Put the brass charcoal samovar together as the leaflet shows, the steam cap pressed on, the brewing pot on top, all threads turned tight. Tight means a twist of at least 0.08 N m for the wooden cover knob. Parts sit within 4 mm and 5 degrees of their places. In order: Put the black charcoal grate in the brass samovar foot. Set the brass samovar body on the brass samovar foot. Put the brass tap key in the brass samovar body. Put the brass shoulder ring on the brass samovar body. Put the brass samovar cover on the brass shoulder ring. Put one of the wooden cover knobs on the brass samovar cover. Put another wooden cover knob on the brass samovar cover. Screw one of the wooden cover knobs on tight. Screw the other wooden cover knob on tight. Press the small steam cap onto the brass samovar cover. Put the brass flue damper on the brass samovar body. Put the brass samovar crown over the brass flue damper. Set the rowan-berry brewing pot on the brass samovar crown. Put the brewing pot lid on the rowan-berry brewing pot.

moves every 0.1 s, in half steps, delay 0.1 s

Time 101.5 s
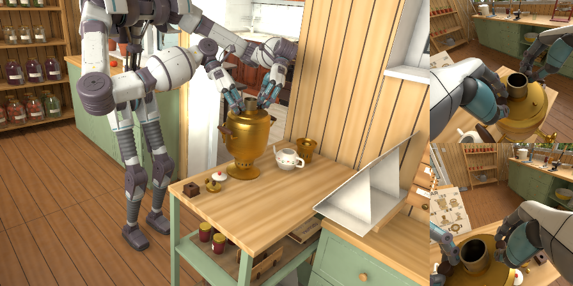C526 R528603539550587499496501400016t521539653i534574655m509576654e407588513 L552603559456590497493500600016t523460653i534424654m509424654e558580694

L497500501500502500500
R500500500
hold
Rt502513497i498492498m499494498 Lt500487496i499507498m500506498
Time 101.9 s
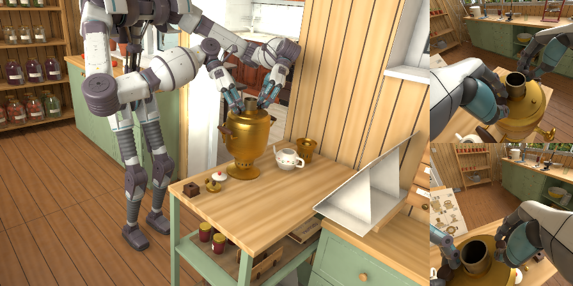C526 R528603539549587498495500400016t521539653i535575655m509577654e408588513 L552603559456590498495500600016t522460653i534425654m509424654e558580694

R500500500499504502500t501504499i499497499m500498499 L500500500500502500500t500496499i500502499m500502499
R500500500500506500500t500499500i500501500m500501500 L500498500500506500500t500501500i500499500m500499500
R502500501500506500500 L501498498500506500500
R502500501500502500500i500501500m500501500 L501498498500502500500t500501500i500499500m500499500
R501500498500482500500t500499500i500501500m500501500e475484483 L499500502500480500500i500499500m500499500
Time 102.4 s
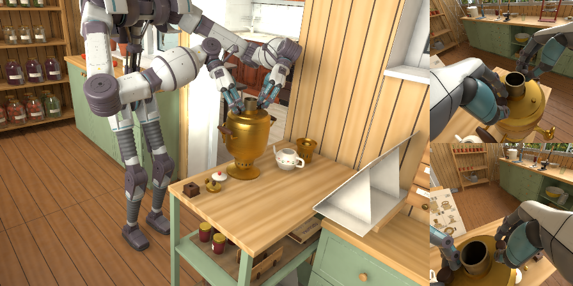C526 R528603540549587496491500400019t521537653i535576655m509578654e409589514 L552603559456590499498500600020t522463653i534423655m508423654e558580693

R499500495500460500500t500497500i500503500m500503500 L499500506500456500500t500502500i500497500m500497500
R497498493500442500500t500496500i500504500m500504500 L496500507500438500500t500503500i500497500m500496500
R497498493500432500500e405460460 L493500507500428500500m500497500e487512555
R499498490501428498500i500504500m500501500 L491500506500422500500i500497500e480526540
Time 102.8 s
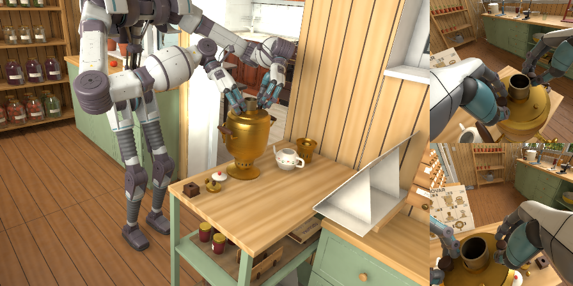C526 R528604539547588510521500402026t521534653i535580655m509582654e395582507 L552603559458590486465499594025t522465653i534420655m509419654e557581704

R500500488503426499500t501500500i499502499 L492502505500422500500t499500500
R502500489503426499500 L493502503499422497500
R504498490504424498500e447448475 L495500501499420497500
R504498493504426498500e467446477 L493500500501422498500
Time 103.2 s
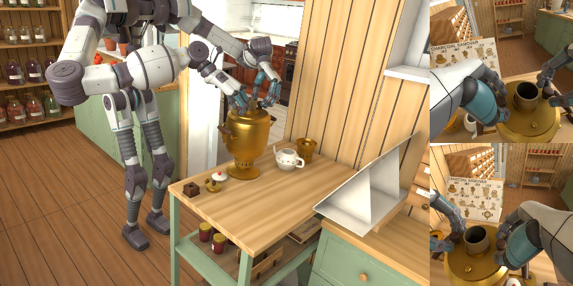C526 R528604539534588533568501426028t521534653i534582654m509582654e382572501 L551603559472590466421499561028t521466653i534418655m509418654e553589704

R505496491502432497500e489440477 L493500500501424498500m500499500
R505498491502438497500e506450483 L493500500501430498500
R507498493503442499500 L494502499503436499500
R506496494503456499500 L495500497504454498500
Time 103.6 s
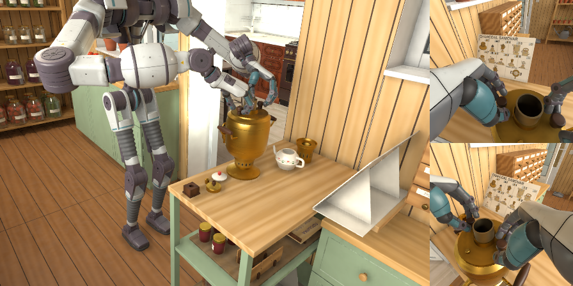C526 R528604539515587546594501466028t521534653i534582654m509582654e383562497 L551603559493589456401498513028t521466653i534418655m509418654e548598690

R504496498 L497502498504476498500
R500500500501494498500
L499498502
hold
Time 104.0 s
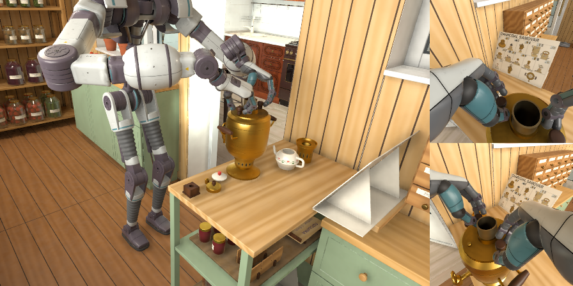C526 R528603538509587549598501480028t521534653i534582654m509582654e384562497 L551603559500590457400499497028t521466653i534418655m509417654e546599685

hold
R503502499502498501500t500503500i500498500m500497500 L501502498500498500500t500497500i500503500m501503500
R502502501502494501500t500504500i500496500m500496500 L501502498500496500500t500495500i500505500m501504500
R502500501500494500500t500504500m500496500 L501502498500496500500i500505500m500504500
